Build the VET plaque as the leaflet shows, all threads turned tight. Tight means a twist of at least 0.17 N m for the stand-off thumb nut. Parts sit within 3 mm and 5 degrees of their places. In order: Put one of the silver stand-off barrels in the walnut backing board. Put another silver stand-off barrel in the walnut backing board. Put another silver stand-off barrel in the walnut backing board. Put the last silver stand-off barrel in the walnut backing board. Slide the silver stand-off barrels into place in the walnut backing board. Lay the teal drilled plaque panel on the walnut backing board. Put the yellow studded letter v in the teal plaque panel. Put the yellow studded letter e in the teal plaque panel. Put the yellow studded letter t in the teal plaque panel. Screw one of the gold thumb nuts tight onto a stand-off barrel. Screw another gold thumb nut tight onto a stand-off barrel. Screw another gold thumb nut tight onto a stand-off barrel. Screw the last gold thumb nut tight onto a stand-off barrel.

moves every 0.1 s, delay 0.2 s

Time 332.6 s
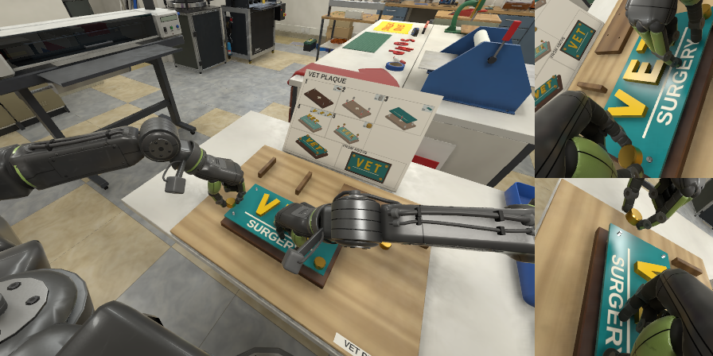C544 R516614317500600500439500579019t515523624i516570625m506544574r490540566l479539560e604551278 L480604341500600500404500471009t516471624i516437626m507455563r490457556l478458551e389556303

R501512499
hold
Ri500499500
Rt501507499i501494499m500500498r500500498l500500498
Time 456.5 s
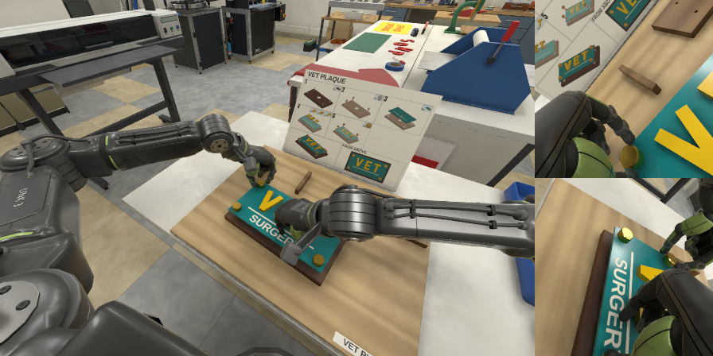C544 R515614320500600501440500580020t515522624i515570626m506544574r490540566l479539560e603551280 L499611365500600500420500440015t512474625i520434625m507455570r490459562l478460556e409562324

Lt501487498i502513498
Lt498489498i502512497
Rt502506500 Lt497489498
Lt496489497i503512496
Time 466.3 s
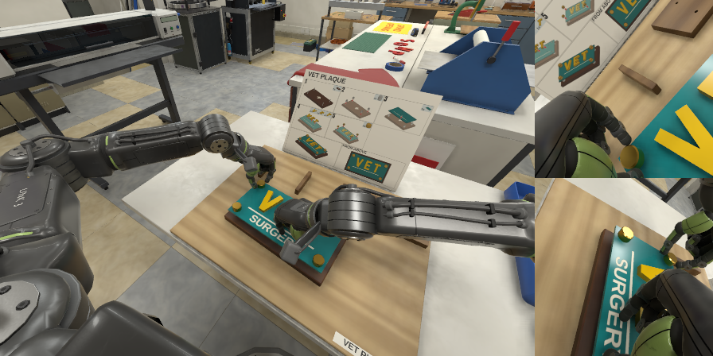C544 R516614320501600500440501580019t515523624i515570625m506544575r490540566l479539560e603551280 L499611365500600500420500440016t516475625i516433625m507455570r490459562l478460556e409562324

Rt502505500 Lt498489498i502512497
Ri499502501 Lt497489498
Lt496489497i503512496
Lt496488497i505512496
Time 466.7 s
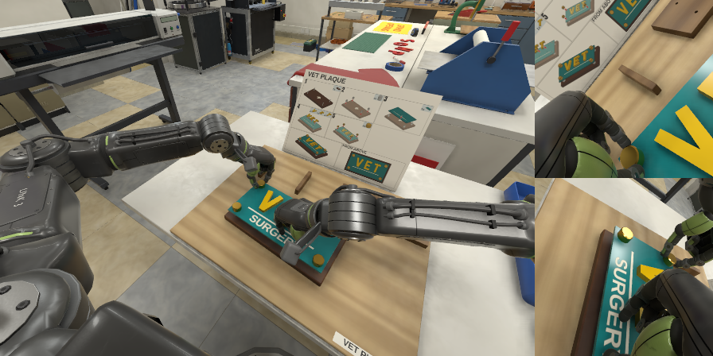C544 R515614320500600500440500580019t515522624i515570625m506544575r490540566l479539560e603551280 L499611365500600500420500440011t517472625i515437625m507455570r490459562l478460556e409562324

Lt496487497i506512496
Ri500503501 Lt496486498i505513497
Rt502505501 Lt498485498i503513497
Lt499485498i500513497
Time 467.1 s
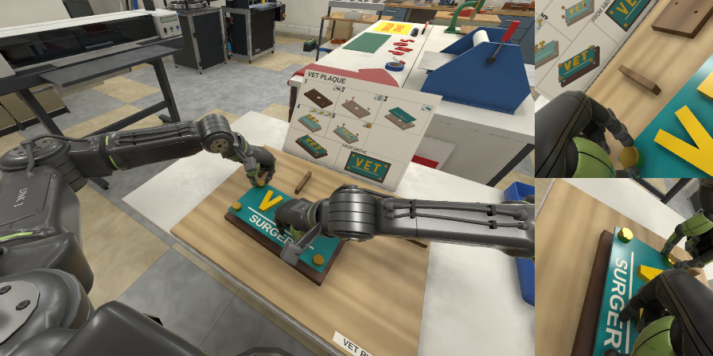C544 R515614320500600500439500580019t515523624i515570625m506544574r490540566l479539560e603551280 L499611365500600500420500440010t511471624i521438625m507455570r490459562l478460556e409562324

Li499512496
Rt502504500 Lt497498500i503501500
Lt496500500i505498500
Ri499503500 Lt497502500i503497500
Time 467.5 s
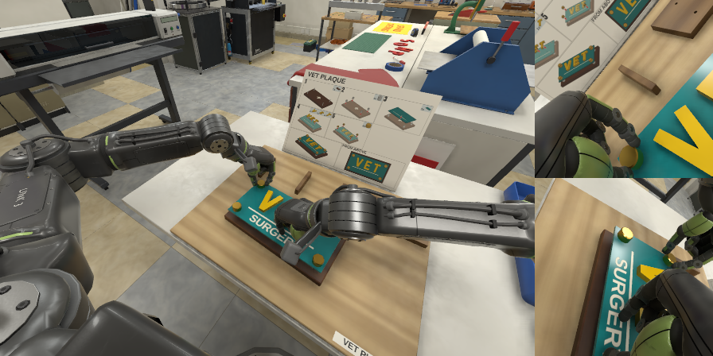C544 R516614320500600500440500580018t515524625i515570626m506544574r490540566l479539560e603551280 L499611365500600500420500440004t504468625i527442625m507455570r490459562l478460556e409562324

Rt502503500 Lt502504499i497494499
Rt502503499 Lt510507500i490493500
Ri500503500 Lt515507500i485494500
Lt514503500i489498500
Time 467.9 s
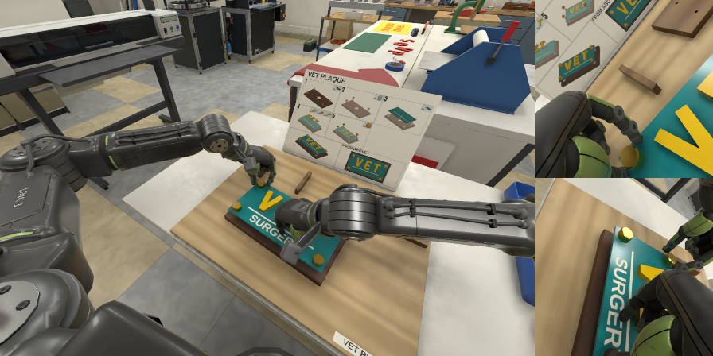C544 R516614320500600500440500580018t515524625i515570626m506544574r490540566l479539560e603551280 L499611365500600500420500440007t501469625i530439625m507455570r490459562l478460556e409562324

Ri500504500 Lt508497499i495503499
Lt503491498i500509498
Rt502503500 Lt500487498i501513498
Lt497489498i501512498
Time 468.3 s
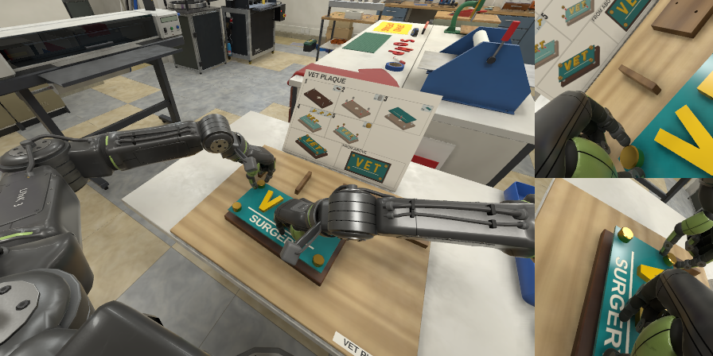C544 R516614320500600500440500580019t515523624i515570625m506544575r490540566l479539560e603551280 L499611365500600500420500440014t517474625i516434625m507455570r490459562l478460556e409562324

Lt497489498
Lt497489497i503511496
R501514499i499503501 Lt496488497i504512496
Rt502502501 Lt495487497i505512496
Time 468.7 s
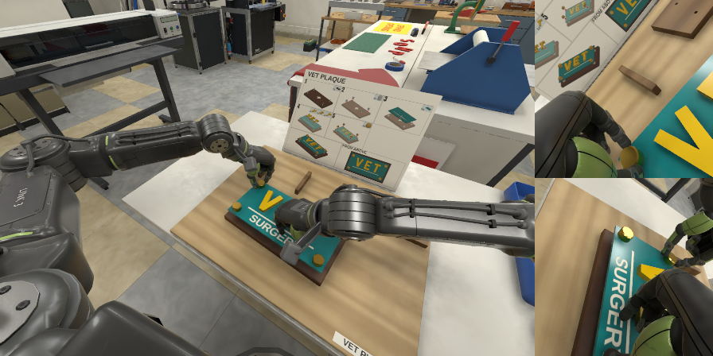C544 R516614320501600500440500580019t515523624i515571625m506544575r490540566l479539560e603551280 L499611365500600500420500440011t516472625i515437626m507455570r490459562l478460556e409562324

Lt496486498i505513497
Lt497485498i504513497
Ri500503501 Lt499485498i502513497
Lt500485497i500513496
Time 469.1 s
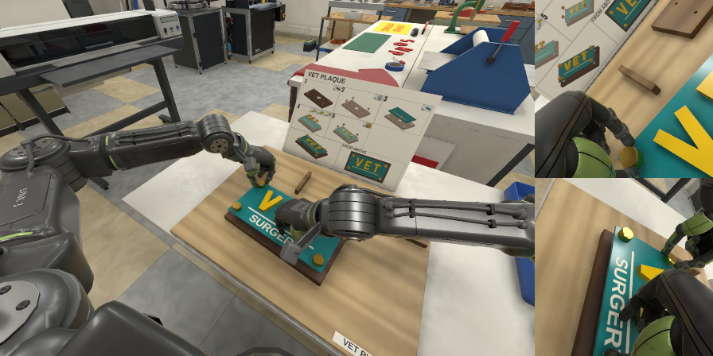C544 R515614320500600500440500580019t515523624i515571625m506544574r490540566l479539560e603551280 L499611365500600500420500440009t510471625i522438625m507455570r490459562l478460556e409562324

Lt496496499i502502499
Lt495499500i503499500
Ri500504501 Lt496501500i503498500
Lt501503500i500496500
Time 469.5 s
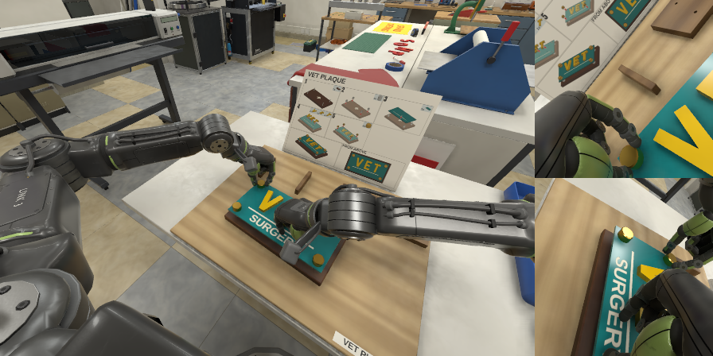C544 R516614320501600500440500580019t515523624i515570625m506544574r490540566l479539560e603551280 L499611365500600500420500440004t503467625i528442625m507455570r490459562l478460556e409562324

Lt508507500i494493500
Lt514507500i487493500
Lt515505500i487495500
Lt510500499i492501499
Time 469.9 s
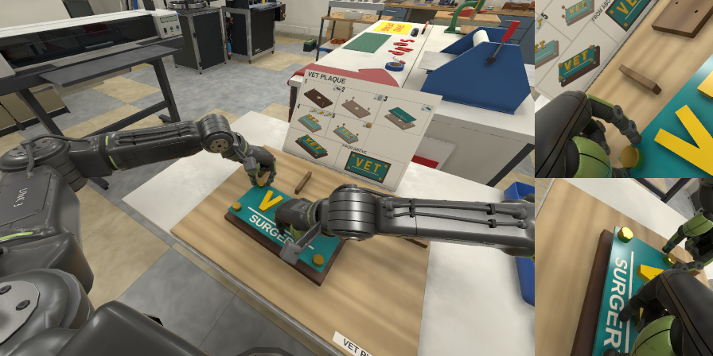C544 R515614320500600500440500580019t515523625i515570625m506544574r490540566l479539560e603551280 L499611365500600500420500440009t503470625i528438625m507455570r490459562l478460556e409562324

Rt502502500i499505501 Lt504493499i497507499
Lt501488498i501512498
Lt498488498i502512498
Lt497489497i502512497
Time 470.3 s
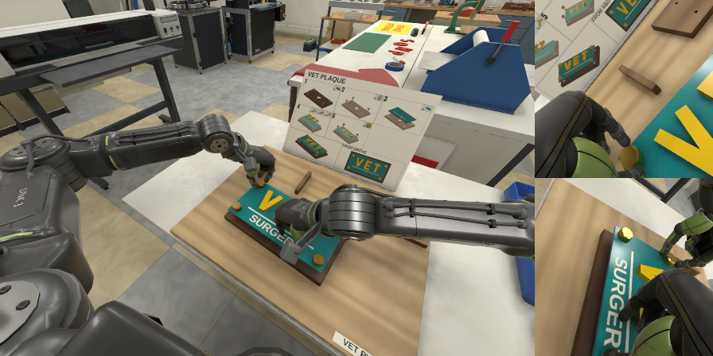C544 R515614320500600500440500580019t515523625i515570626m506544574r490540566l479539560e603551280 L499611365500600500420500440013t517473624i515435625m507455570r490459562l478460556e409562324

hold
Ri499506500 Lt496489497i503512496
Lt496488497i505512496
Lt495487497i505513496
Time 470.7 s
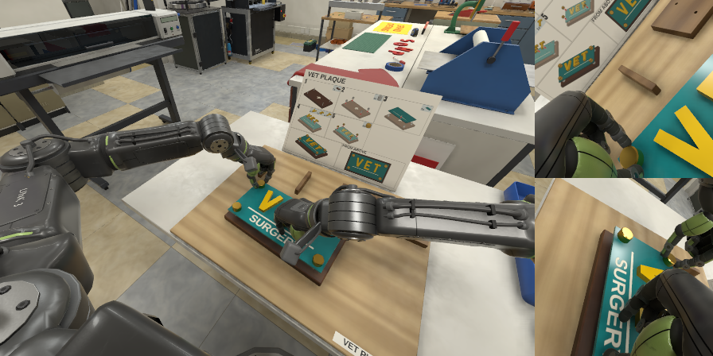C544 R515614320500600500440500580019t515523624i515570626m506544574r490540566l479539560e603551280 L499611365500600500420500440011t516471625i516437625m507455570r490459562l478460556e409562324

Ri500505501 Lt496486498i504513497
Lt497485498i502513497
Lt499485498i501513497
Lt496495500i503503500
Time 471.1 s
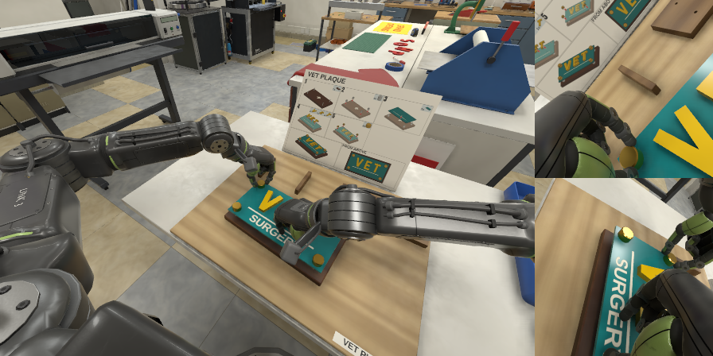C544 R515614320500600500440500580019t515523624i515571625m506544575r490540566l479539560e603551280 L499611365500600500420500440009t509470625i523439625m507455570r490459562l478460556e409562324

Rt502501501 Lt496498500i503500500
Lt496500499i504498499
Lt499502499i502497499
Lt504505500i496494500
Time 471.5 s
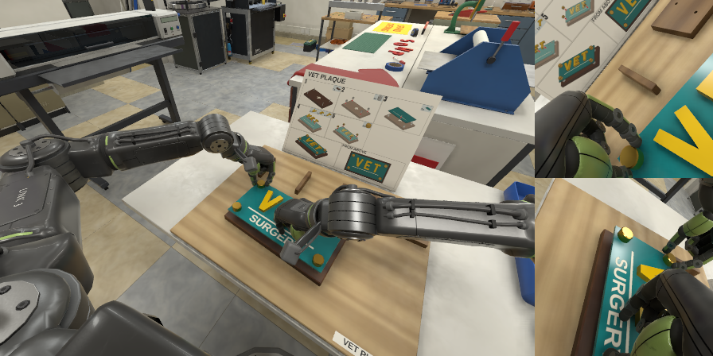C544 R516614320500600500440500580019t515523624i515571625m506544575r490540566l479539560e603551280 L499611365500600500420500440005t502468625i529442626m507455570r490459562l478460556e409562324

Lt512507500i489493500
Ri499504501 Lt515506500i485494500
Lt512502500i489498500
Lt506496499i495504499
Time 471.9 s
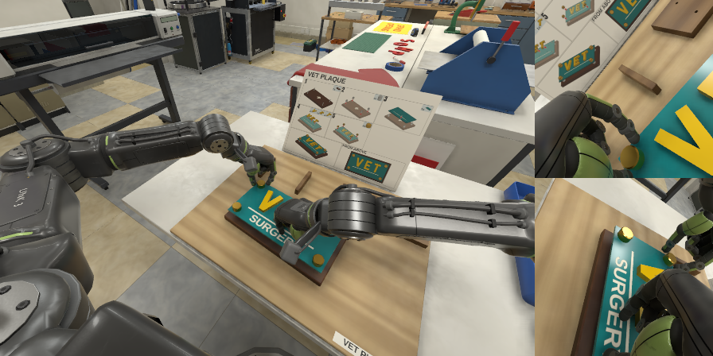C544 R516614320501600500440500580019t515523625i515571625m506544575r490540566l479539560e603551280 L499611365500600500420500440012t505472625i525436625m507455570r490459562l478460556e409562324

Rt502501500 Lt502490498i500511498
Lt501487498i502513498
Lt498489498i502512498
Lt497489498i502512497
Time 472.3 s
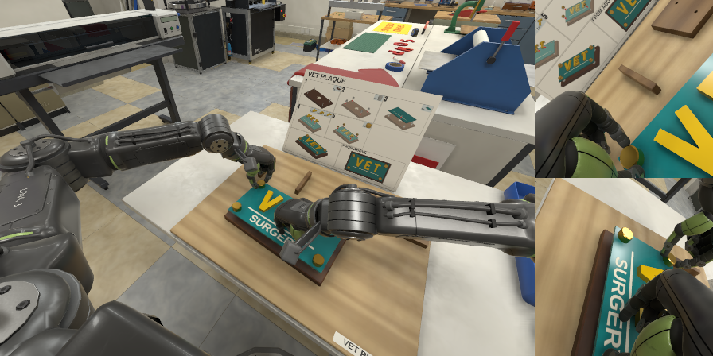C544 R515614320500600500440500580019t515523625i515571626m506544574r490540566l479539560e603551280 L499611365500600500420500440012t517472624i515436625m507455570r490459562l478460556e409562324

Lt496489497i503512496
Ri500505500 Lt496488497i504512496
Lt496487497i505512496
Lt496486497i505513496
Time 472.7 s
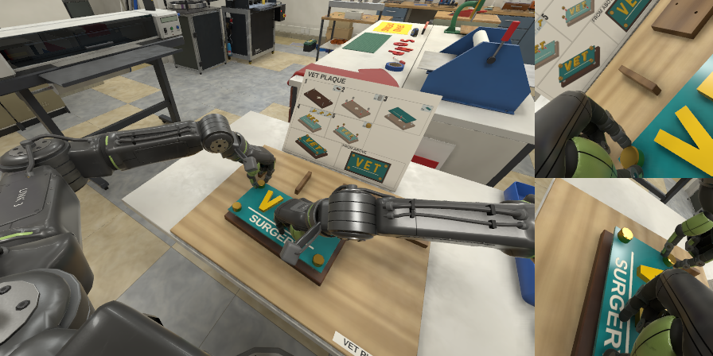C544 R515614320500600500440500580020t515523624i515571626m506544574r490540566l479539560e603551280 L499611365500600500420500440011t515472625i516437625m507455570r490459562l478460556e409562324

Lt497485498
Lt499485498i502513497
Li500513497
Ri500503501 Lt497497500i503502500
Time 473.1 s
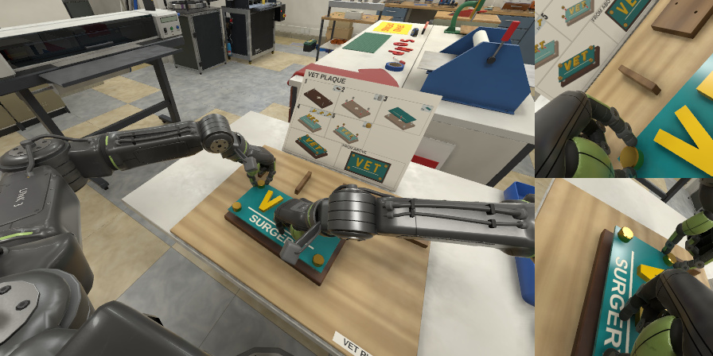C544 R515614320501600500440500580020t515523624i515571625m506544575r490540566l479539560e603551280 L499611365500600500420500440007t507470624i524440625m507455570r490459562l478460556e409562324

Lt496500500i504499500
Lt497501500i503497500
Lt501504500i498495500
Ri499504501 Lt509507500i492493500
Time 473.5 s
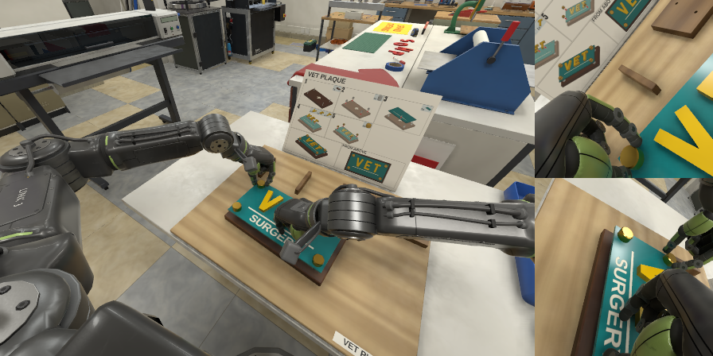C544 R516614320501600500440500580020t515523624i515571625m506544575r490540566l479539560e603551280 L499611365500600500420500440004t502468625i529442625m507455570r490459562l478460556e409562324

Lt514507500i486493500
Lt514505500i488496500
Lt509499499i493502499
Lt504492498i499509498
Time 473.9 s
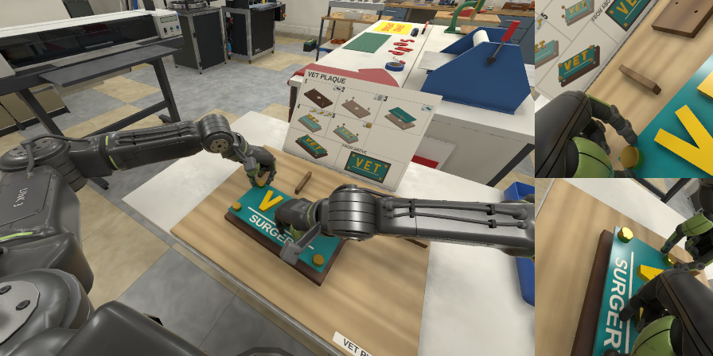C544 R515614320500600500440500580020t515522624i515571625m506544575r490540566l479539560e603551280 L499611365500600500420500440014t509473625i522435625m507455570r490459562l478460556e409562324

Lt501487498i501513498
Lt498489498i502512498
Lt497489498i501511497
Lt496489497i502511496
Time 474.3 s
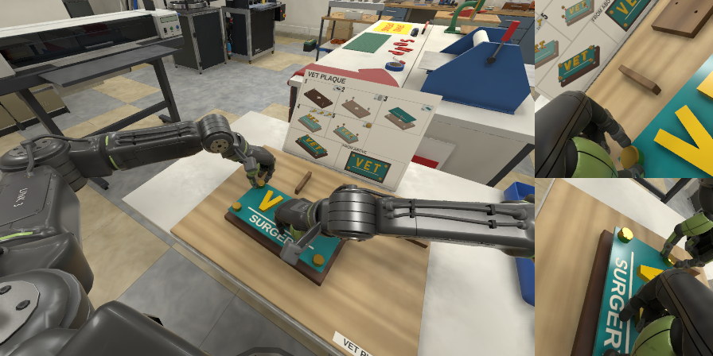C544 R515614320500600500440500580020t515523624i515571626m506544574r490540566l479539560e603551280 L499611365500600500420500440011t517472624i516436625m507455570r490459562l478460556e409562324

Lt496488497i503512496
Lt496487497i505512496
Lt495487498i505513497
Lt496486498i504513497
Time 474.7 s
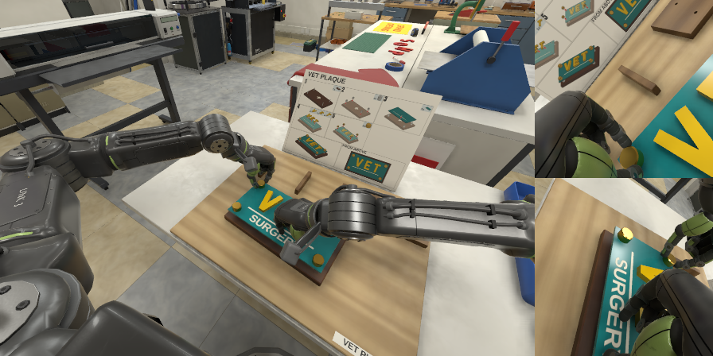C544 R515614320500600500440500580020t515523624i515571626m506544574r490540566l479539560e603551280 L499611365500600500420500440011t515471625i517437625m507455570r490459562l478460556e409562324

Ri500504500 Lt497485498i502513497
Li501513496
Lt496496499i503503499
Lt496499499i504500499
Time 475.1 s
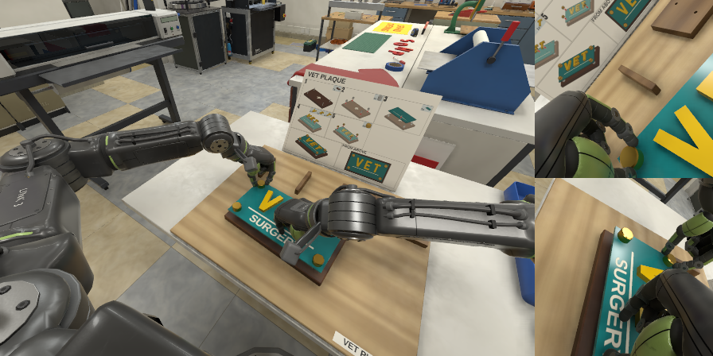C544 R515614320500600500440500580020t515523624i515571625m506544574r490540566l479539560e603551280 L499611365500600500420500440007t506469625i525440626m507455570r490459562l478460556e409562324

Rt502501501 Lt495500500i503498500
Lt499503500i500496500
Lt506506500i494493500
Ri500503501 Lt513507500i488493500
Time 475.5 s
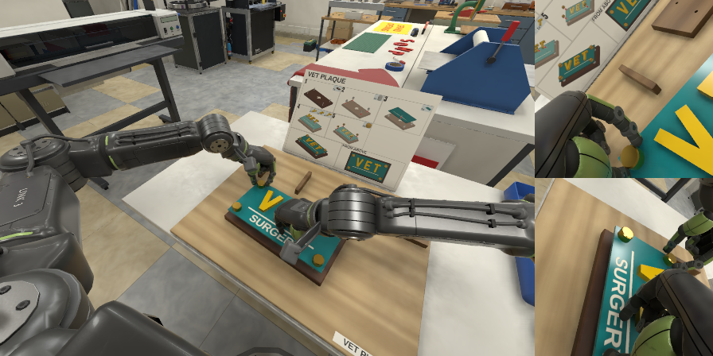C544 R516614320501600500440500580020t515523624i515571625m506544575r490540566l479539560e603551280 L499611365500600500420500440005t501468624i530441625m507455570r490459562l478460556e409562324

Lt515506500i486495500
Lt511501500i491500500
Ri499503501 Lt506494499i497506499
Lt502489498i501511498
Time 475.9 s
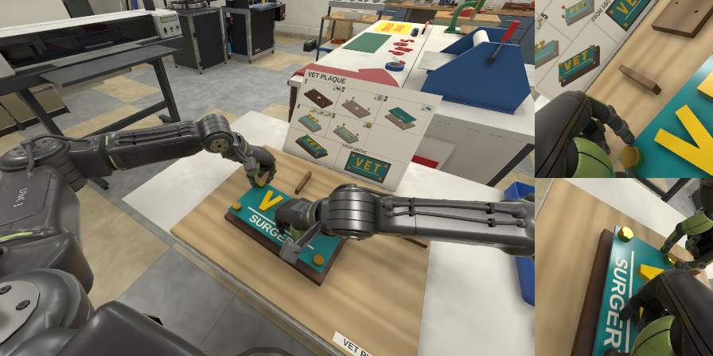C544 R515614320501600500440501580020t515523625i515571625m506544575r490540566l479539560e603551280 L499611365500600500420500440015t512474625i519434625m507455570r490459562l478460556e409562324

Lt500487497i501513497
Lt497489497
Li502511497
Lt496489498i503512497
Lt496488498i505512497
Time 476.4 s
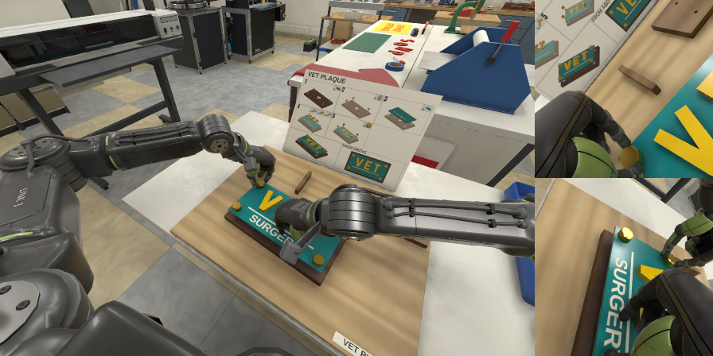C544 R515614320500600500440500580020t515523625i515571626m506544574r490540566l479539560e603551280 L499611365500600500420500440011t517471624i515437625m507455570r490459562l478460556e409562324

Lt495487498i505513497
Lt496486497i505513496
Lt497485497i503513496
Ri500503500 Lt499485497i501513496
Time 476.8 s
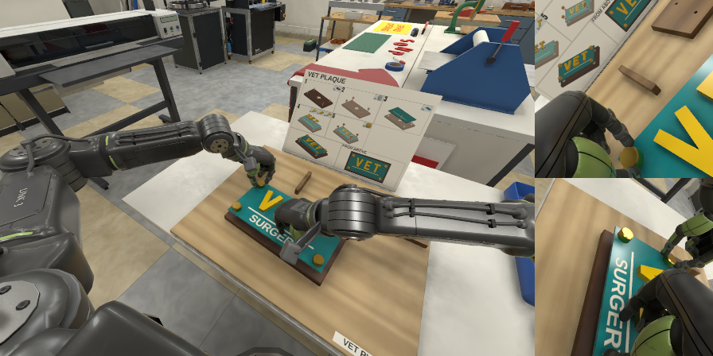C544 R515614320500600500440500580019t515523625i515571626m506544574r490540566l479539560e603551280 L499611365500600500420500440010t511471625i520438626m507455570r490459562l478460556e409562324

Lt501486498i499513497
Rt502501500 Lt496498500i503501500
Lt495500500i504498500
Lt497501500i502497500
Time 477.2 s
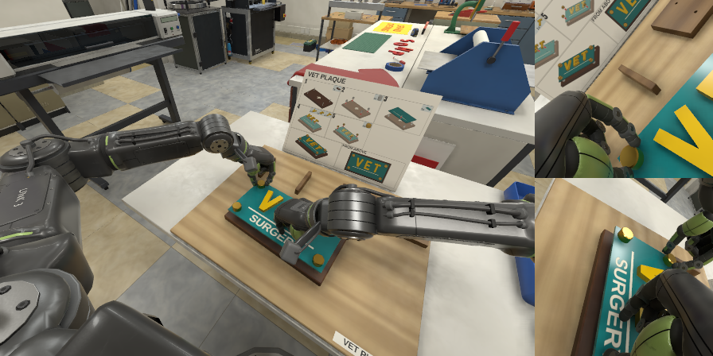C544 R515614320501600500440500580019t515523625i515571625m506544575r490540566l479539560e603551280 L499611365500600500420500440004t504468625i527442625m507455570r490459562l478460556e409562324

Lt503505500i497494500
Lt510507500i490493500
Lt515507500i486494500
Lt513503499i489498499
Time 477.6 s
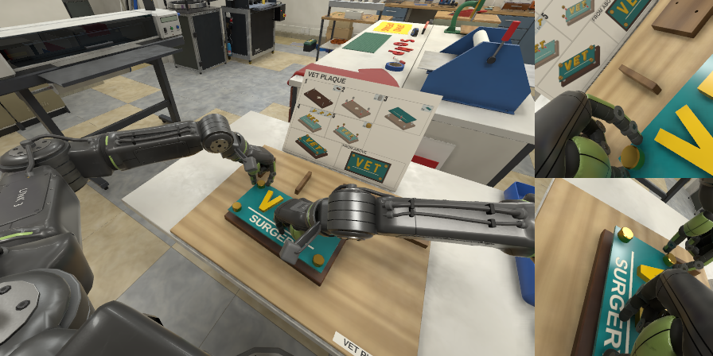C544 R515614320501600500440500580020t515522624i515571625m506544575r490540566l479539560e603551280 L499611365500600500420500440007t501469625i530439625m507455570r490459562l478460556e409562324

Lt508497499i494503499
Rt502502500 Lt503491498i499509498
Lt500488498i501512498
Lt498489498i502512498
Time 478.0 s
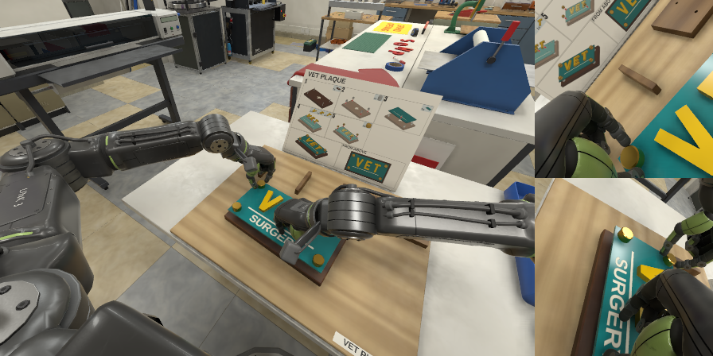C544 R515614320501600500440500580020t515522624i515571625m506544575r490540566l479539560e603551280 L499611365500600500420500440014t517474624i516435625m507455570r490459562l478460556e409562324

Lt497489498
Rt502502501 Lt497489498i503512497
Ri500503501 Lt496488497i504512496
Lt496487497i505512496
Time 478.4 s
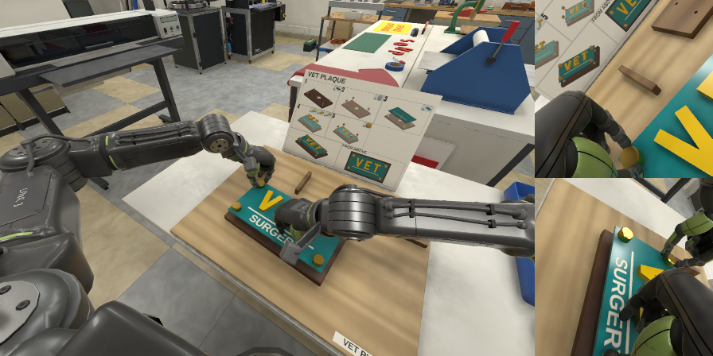C544 R515614320500600500440500580020t515523624i515571625m506544575r490540566l479539560e603551280 L499611365500600500420500440011t516471624i516437626m507455570r490459562l478460556e409562324

Lt496486497i505513496
Lt497485498
Lt498485498i501513497
Li499513497
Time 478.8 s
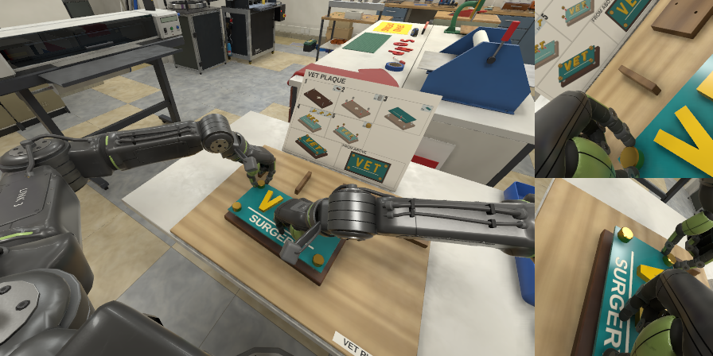C544 R515614320500600500440500580019t515523625i515571625m506544575r490540566l479539560e603551280 L499611365500600500420500440009t510471624i522439625m507455570r490459562l478460556e409562324

Lt497496500i503503500
Lt496499499i504499499
Ri499502500 Lt496501499i504498499
Lt500503500i500496500
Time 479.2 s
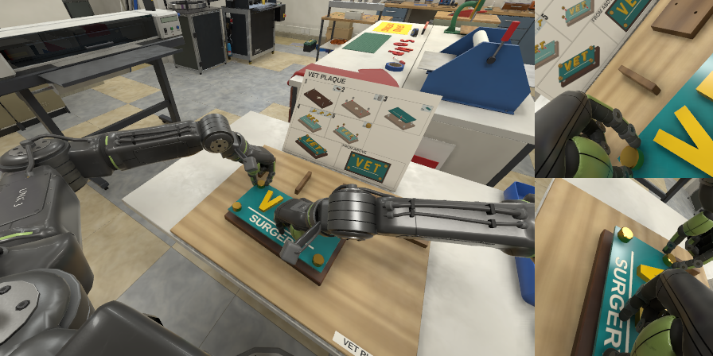C544 R516614320501600500440500580019t515523625i515571626m506544575r490540566l479539560e603551280 L499611365500600500420500440004t503468625i527442626m507455570r490459562l478460556e409562324

Ri499502501 Lt507507500i493493500
Lt514507500i487493500
Lt515505500i487495500
Rt502502500 Lt510500500i492501500
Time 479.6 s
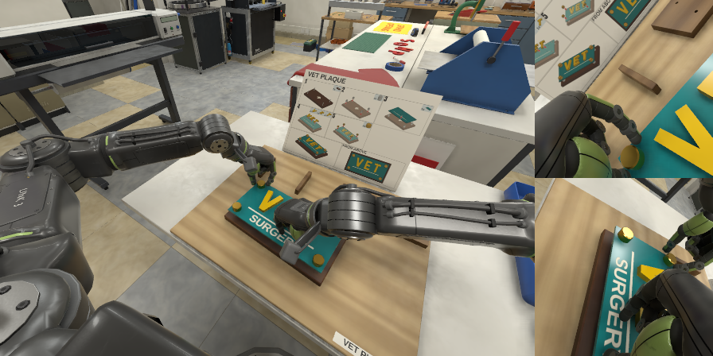C544 R515614320501600500440501580020t515523625i515571625m506544575r490540566l479539560e603551280 L499611365500600500420500440009t502470625i528438625m507455570r490459562l478460556e409562324

Ri500503500 Lt504493499i497507499
Lt501488498i501512498
Lt498488498i502513498
Rt502502500 Li502512497
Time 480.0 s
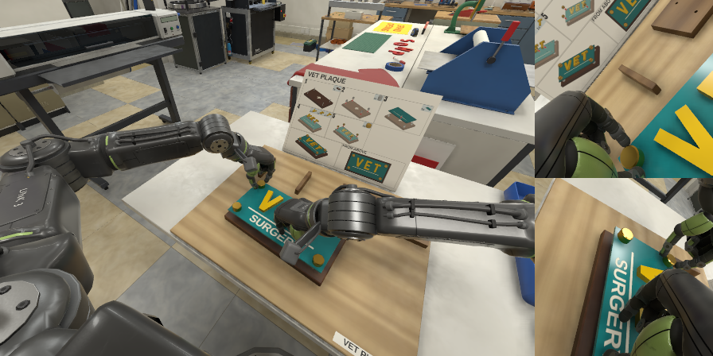C544 R515614320500600500440500580020t515522625i515570626m506544574r490540566l479539560e603551280 L499611365500600500420500440013t517473624i515435625m507455570r490459562l478460556e409562324

L500500500t497489497
Lt496489497i503512496
Lt496488497i505512496
Lt495487497i505513496
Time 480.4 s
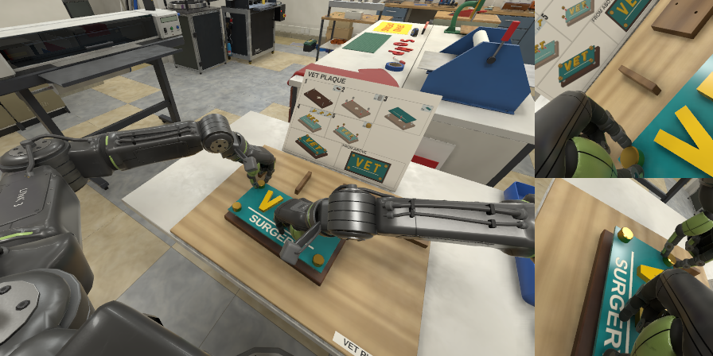C544 R515614320500600500440500580020t515523624i515571625m506544575r490540566l479539560e603551280 L499611365500600500420500440011t516471625i516437626m507455570r490459562l478460556e409562324

Lt496486497i504513496
Lt498485498i502513496
Lt500485498i501513496
Lt496496500i503504500
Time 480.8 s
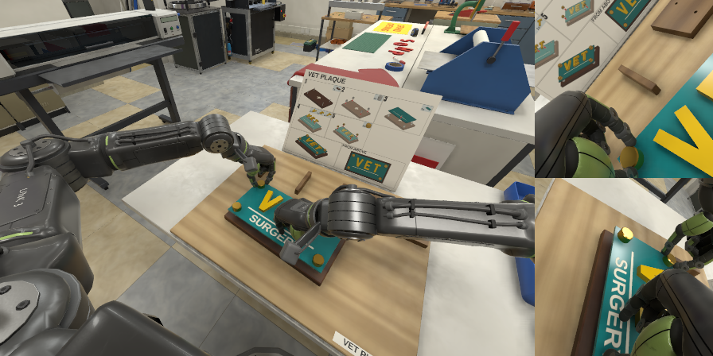C544 R515614320500600500440500580020t515523624i515571625m506544575r490540566l479539560e603551280 L499611365500600500420500440008t508470624i523439625m507455570r490459562l478460556e409562324

Lt496498500i504501500
Lt495500500i504499500
Lt498502500i501497500
Lt504506500i495494500
